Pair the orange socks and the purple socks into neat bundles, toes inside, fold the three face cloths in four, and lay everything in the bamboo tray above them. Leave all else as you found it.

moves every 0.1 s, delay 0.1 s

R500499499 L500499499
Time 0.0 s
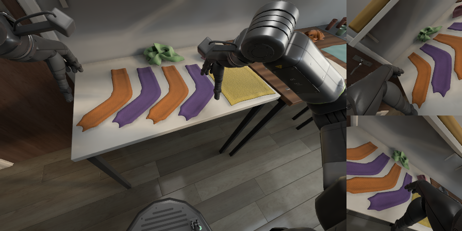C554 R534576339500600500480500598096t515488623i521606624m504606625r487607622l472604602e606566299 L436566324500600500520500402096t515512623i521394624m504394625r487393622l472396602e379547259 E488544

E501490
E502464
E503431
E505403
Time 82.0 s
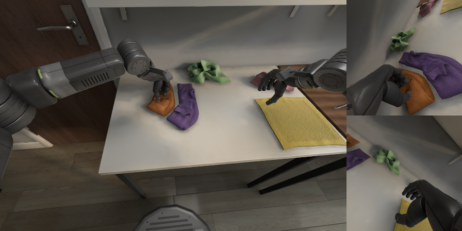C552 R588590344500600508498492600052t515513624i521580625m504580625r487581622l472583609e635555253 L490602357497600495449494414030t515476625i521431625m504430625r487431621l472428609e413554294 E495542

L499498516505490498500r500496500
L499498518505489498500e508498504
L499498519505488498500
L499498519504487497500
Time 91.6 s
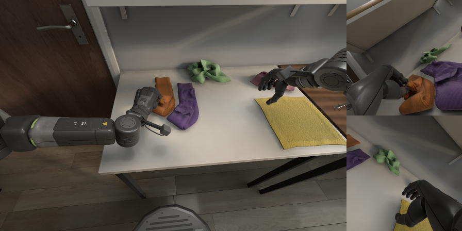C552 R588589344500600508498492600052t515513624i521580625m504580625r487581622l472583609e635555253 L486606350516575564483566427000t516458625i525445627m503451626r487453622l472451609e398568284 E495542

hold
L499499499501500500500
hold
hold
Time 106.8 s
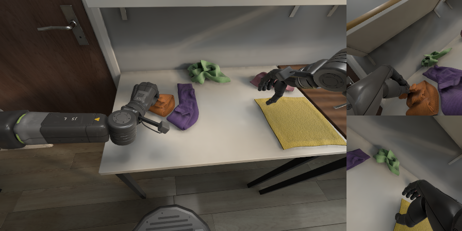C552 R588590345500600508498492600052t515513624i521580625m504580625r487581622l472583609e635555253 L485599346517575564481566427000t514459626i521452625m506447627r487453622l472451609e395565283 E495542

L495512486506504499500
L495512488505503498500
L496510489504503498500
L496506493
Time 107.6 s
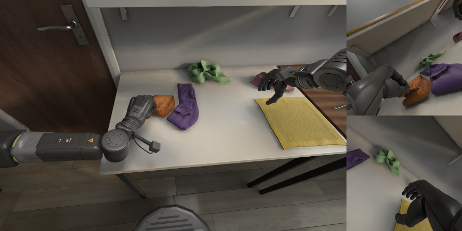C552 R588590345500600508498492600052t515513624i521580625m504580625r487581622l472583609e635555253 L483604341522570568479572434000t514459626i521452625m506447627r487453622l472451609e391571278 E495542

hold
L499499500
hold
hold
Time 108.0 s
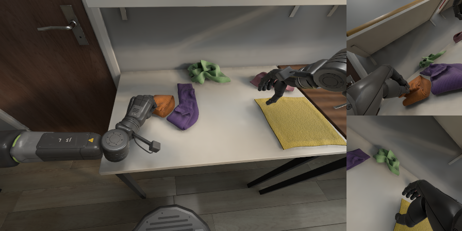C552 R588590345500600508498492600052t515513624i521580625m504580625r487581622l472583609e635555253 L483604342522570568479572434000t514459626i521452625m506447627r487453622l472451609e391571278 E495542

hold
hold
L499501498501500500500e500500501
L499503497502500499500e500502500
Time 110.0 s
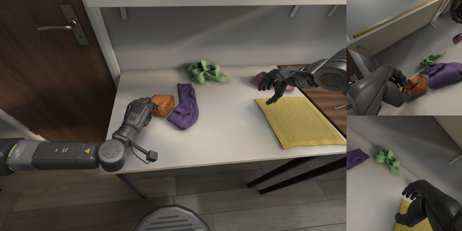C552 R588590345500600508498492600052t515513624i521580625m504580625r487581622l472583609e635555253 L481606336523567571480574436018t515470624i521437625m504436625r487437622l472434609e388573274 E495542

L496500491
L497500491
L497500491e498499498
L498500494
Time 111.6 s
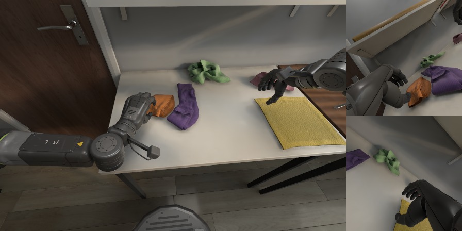C552 R588590345500600508498492600052t515513624i521580625m504580625r487581622l472583609e635555253 L483596334518575564480566428026t515473624i521433625m504433625r487432622l472430609e391565279 E495542

L521495517489496503500
L527496521489495502500
L532495527489495502500e542486529
L535496530488495502500e545485527
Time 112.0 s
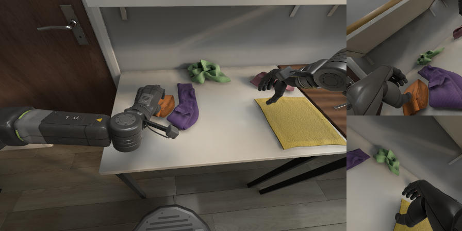C552 R588590344500600508498492600052t515513624i521580625m504580625r487581622l472583609e635555253 L493596341511584552482554417026t515473624i521433625m504433625r487432622l472430609e404561289 E495542

L535495534487496503500e547485524
L534496534487496502500e546489520
L529498534487496502500e544490516
L525499534488496502500
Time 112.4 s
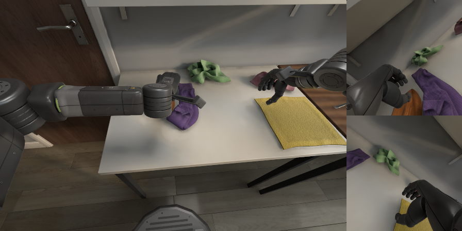C552 R587590344500600508498492600052t515513624i521580625m504580625r487581622l472583609e634555253 L506595354505593537486537408026t515473624i521433625m504433625r487432622l472430609e421555298 E495542

L520502532488496502500
L518506532488496501500
L515510531489495501500
L513513530490496501500
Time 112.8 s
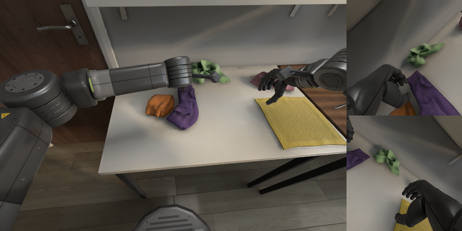C552 R587590344500600508498492600052t515513624i521580625m504580625r487581622l472583609e634555253 L514598366502598521491521403026t515473624i521433625m504433625r487432622l472430609e437555301 E495542

L511515529490496501500
L510515528491497500500
L508514524492497500500
L505512520494497500500
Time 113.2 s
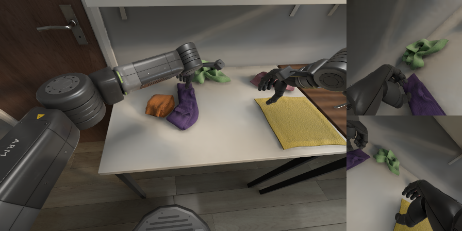C552 R587590344500600508498492600052t515513624i521580625m504580625r487581622l472583609e634555253 L519604377500600507495507400026t515473624i521433625m504433625r487432622l472430609e453557300 E495542

L502507512496498500500
hold
L498500500
hold
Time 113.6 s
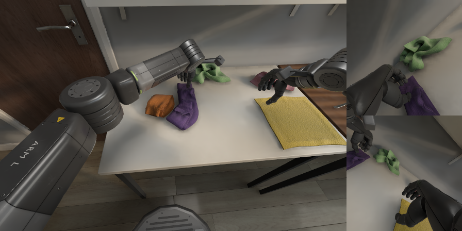C552 R587590344500600508498492600052t515513624i521580625m504580625r487581622l472583609e634555253 L519606380500600503496503400026t515473624i521433625m504433625r487432622l472430609e459557299 E495542

hold
hold
L501500499500501500500
L502503499500502500500
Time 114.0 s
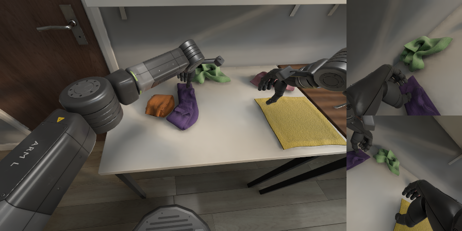C552 R587590344500600508498492600052t515513624i521580625m504580625r487581622l472583609e634555253 L519606380500600503496503400026t515473624i521433625m504433625r487432622l472430609e459558299 E495542

L503505499499502500500
L501507500499502500500
L501507500499501500500
L500507499499501500500
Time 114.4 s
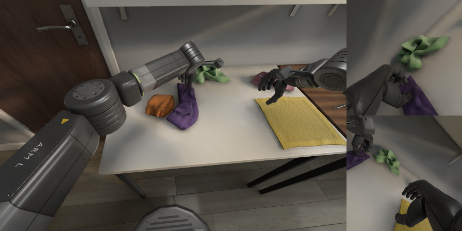C552 R587590344500600508498492600052t515513624i521580625m504580625r487581622l472583609e634555253 L520609380500600502494502400026t515473624i521433625m504433625r487432622l472430609e461559299 E495542

L499506499499500500500
L498505499499500500500
L499503499
hold
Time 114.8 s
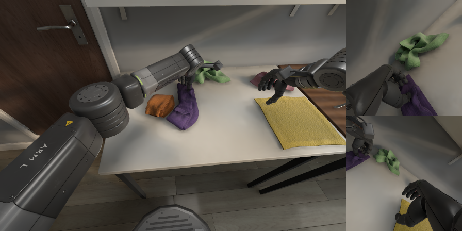C552 R587590344500600508498492600052t515513624i521580625m504580625r487581622l472583609e634555253 L520612380500600500493500400026t515473624i521433625m504433625r487432622l472430609e462560299 E495542

hold
hold
hold
hold
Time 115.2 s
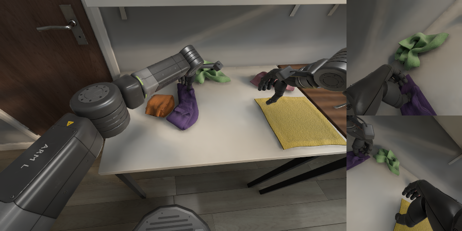C552 R587590344500600508498492600052t515513624i521580625m504580625r487581622l472583609e634555253 L520612380500600500493500400026t515473624i521433625m504433625r487432622l472430609e463560299 E495542

L499499498
hold
hold
hold
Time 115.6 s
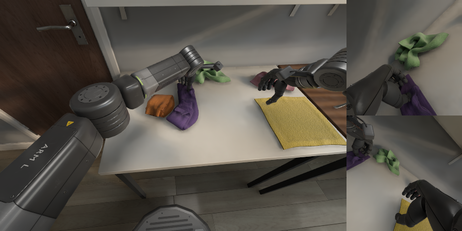C552 R587590344500600508498492600052t515513624i521580625m504580625r487581622l472583609e634555253 L521612380500600501493500400026t515473624i521433625m504433625r487432622l472430609e462560299 E495542

L498498497t500498500i500502500m500502500r500503500l500503500
L498498496t500496500i500505500m500505500r500505500l500505500
Lr500505500l500505500
L499499497t500497500i500505500m500505500r500506500l500505500
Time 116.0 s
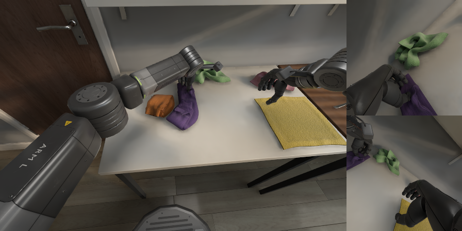C552 R587590344500600508498492600052t515513624i521580625m504580625r487581622l472583609e634555253 L520612380500600501493501400018t515470624i521437625m504437625r488437622l472435609e461560299 E495542

L499499496t500497500i500505500m500505500r500506500l500505500
L499499496i500505500m500505500r500506500l500505500
L499499496t500497500i500505500m500505500r500506500l500505500
L499499496t500497500i500505500m500505500r500506500l500505500e500497500
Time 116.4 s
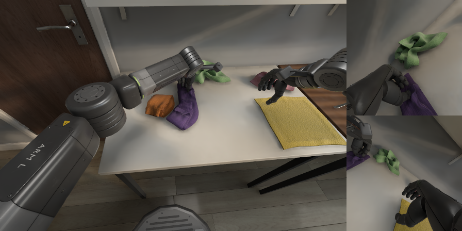C552 R587590344500600508498492600052t515513624i521580625m504580625r487581622l472583609e634555253 L520612379500600501493501400010t516467624i521443625m504443625r487444622l472441609e460561299 E495542

L499499496t499496500i500505500m500505500r500506500l501505500
L498498497t499496500i500506500m500505500r500506500l501505500
L499499497499500499500t500496500i500506499m500505500r500505500l500505500
L498499497t500496500i500506498m500505500l500505500
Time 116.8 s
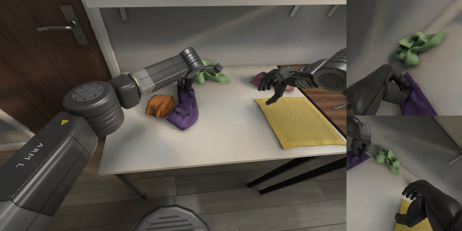C552 R587590344500600508498492600052t515513624i521580625m504580625r487581622l472583609e634555253 L520612378500600500493500400000t515463624i521449626m504449625r487451622l472447609e459560299 E495542

Lt500496500m500505500l500504500
Lt500495500
Lt500495500
Lt500494500
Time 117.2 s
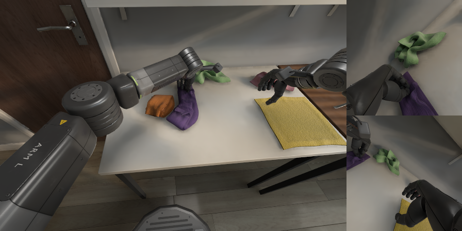C552 R587590344500600508498492600052t515513624i521580625m504580625r487581622l472583609e634555253 L520612378500600500493500400000t515461625i522450625m504453626r487453622l472451609e458560299 E495542

Lt500493499
Li499502500
Lt502486495i499505498m501504498
L500496497501500500500t503476489i498512495m501507496
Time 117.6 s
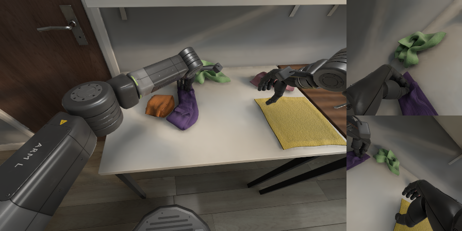C552 R587590344500600508498492600052t515513624i521580625m504580625r487581622l472583609e634555253 L520612378500600500493500400000t515458625i521449626m504452626r487453622l472451609e458560299 E495542

L500492495503500500500t504469484i498517492m501509494
L499488494504501500500
L499485492505501500500
L498484490506501500500
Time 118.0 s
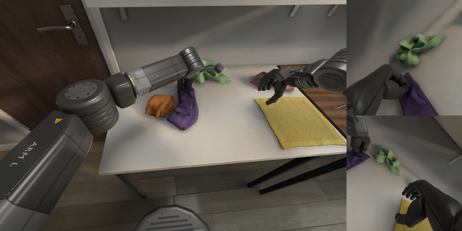C552 R587590344500600508498492600052t515513624i521580625m504580625r487581622l472583609e634555253 L520609376500600504493504400000t514453623i522448626m503454625r487453622l472451609e455559300 E495542

L499484488507502500500m502508496
L498485487507502499500t504475487
L498486486507502499500t501497499i498505498m500498499r500497500l500496500
L498487485507503499500t500491497i498508497m498500499
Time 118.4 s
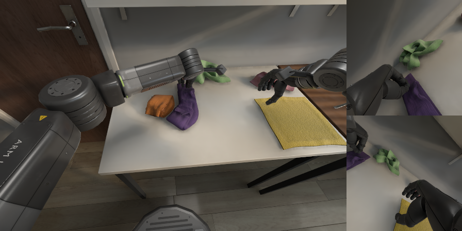C552 R587590344500600508498492600052t515513624i521580625m504580625r487581622l472583609e634555253 L520603372501599514490514401000t516454623i522447626m506453625r487452622l472450609e447557301 E495542

L498488484508503499500m498500498e483494501
L497489483508503499500t500493497i499508497m499500500
L497490482508504499500t500500499i500505498m499498500
L497492481507504499500t500503500i500503499m499498501
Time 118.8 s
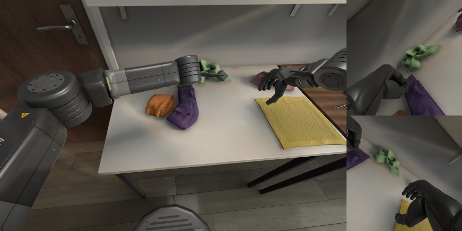C552 R587589344500600508498492600052t515513624i521580625m504580625r487581622l472583609e634555253 L519599366503597524486525404000t515454623i522447626m504452625r487450622l472447609e439555301 E495542

L497493482506504499500t500501499i500503499
L497495483506504499500t500499499i499504499
L497496484505503499500m500499500
L497497488504502499500
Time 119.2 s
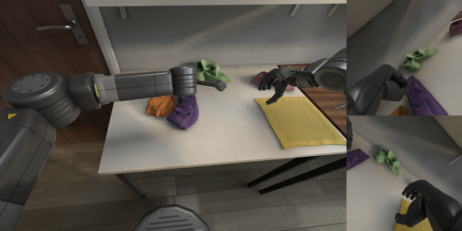C552 R587589344500600508498492600052t515513624i521580625m504580625r487581622l472583609e634555253 L519597360506594532482533407000t514456623i522447626m503450625r487450622l472447609e434556300 E495542

L498498494i500503499
hold
hold
hold
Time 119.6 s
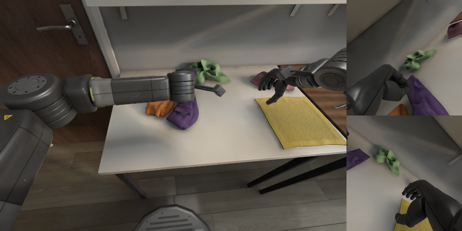C552 R587589344500600508498492600052t515513624i521580625m504580625r487581622l472583609e634555253 L518597358507594534481535408000t514456623i522448626m503450625r487450622l472447609e432556300 E495542

Lt500498499m500501500
hold
L500499503499500500500t500500499i500501500m500499500r500498500l500499500
L500500510496498500500t500508501i500493501m500493501r500493500l499493500
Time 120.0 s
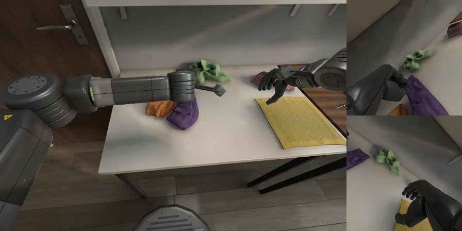C552 R587589344500600508498492600052t515513624i521580625m504580625r487581622l472583609e634555253 L518597359507594533481534408000t514457623i522448626m503451625r487449622l472447609e433556300 E495542

L501501517493495501500t500516501i500487501m500489501r500486500l500488500e517494502
L501503521491494501500t500517501i500485499m501489500r500489500l500486500
L501504522490494501500i499489498m501489499r500492499
L500507523490494501500m500492500r500494500l500494500
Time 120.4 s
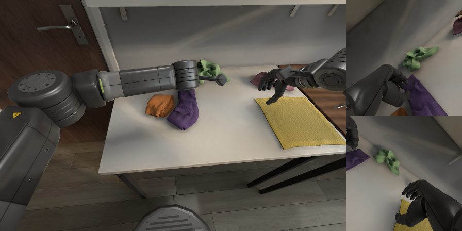C552 R587590344500600508498492600052t515513624i521580625m504580625r487581622l472583609e634555253 L519599366503597523487523403022t514473624i522434626m504438625r487436622l472433609e440555301 E495542

L500509521490495501500m500495500
L501511519491496501500
L500513516492498501500r500499500
L500513513493499501500t501499501i500501500
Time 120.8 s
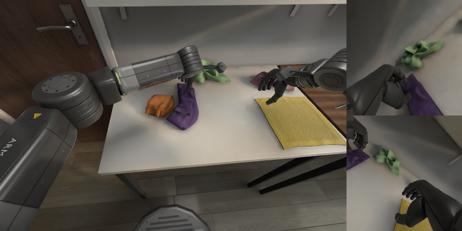C552 R587590344500600508498492600052t515513624i521580625m504580625r487581622l472583609e634555253 L519603374501600510492510401028t514475624i521432626m504433625r487432622l472430609e450556301 E495542

L499513510494499501500
L500513508495500500500
L500510505497500500500
L499505502
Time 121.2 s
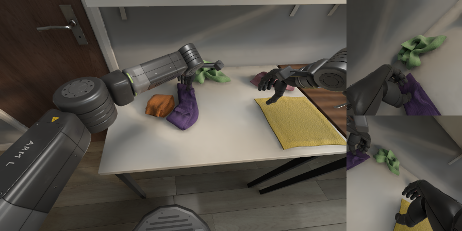C552 R587590344500600508498492600052t515513624i521580625m504580625r487581622l472583609e634555253 L519609377500600502493502400026t515474625i521433626m504433625r487432622l472430609e456559300 E495542

L499500499500500500500
hold
hold
L499501500
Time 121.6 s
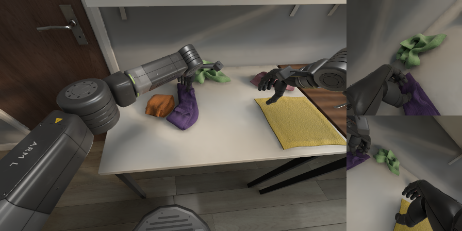C552 R587590344500600508498492600052t515513624i521580625m504580625r487581622l472583609e634555253 L520609377500600502493502400026t515474625i521433626m504433625r487432622l472430609e457559300 E495542

L499503500499500500500
L500505500
L500505499499499500500
L500505499
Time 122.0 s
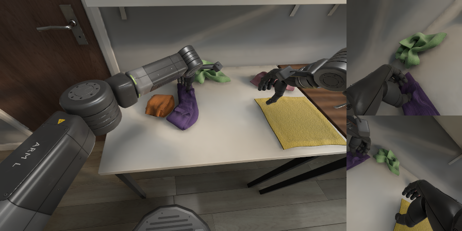C552 R587590344500600508498492600052t515513624i521580625m504580625r487581622l472583609e634555253 L520611378500600500493500400026t515474625i521433626m504433625r487432622l472430609e458560299 E495542

L499505499
hold
hold
hold
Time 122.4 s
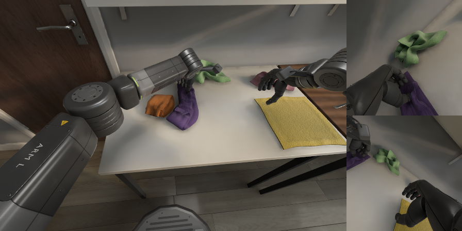C552 R587590344500600508498492600052t515513624i521580625m504580625r487581622l472583609e634555253 L520613378500600500494500400026t515474625i521433626m504433625r487432622l472430609e459561299 E495542

hold
Lt500496500i500503500m500502500r500503500l501503500
L499499497t500494500i500506500m500505500r500505500l501505500
Lr500505500l500505500
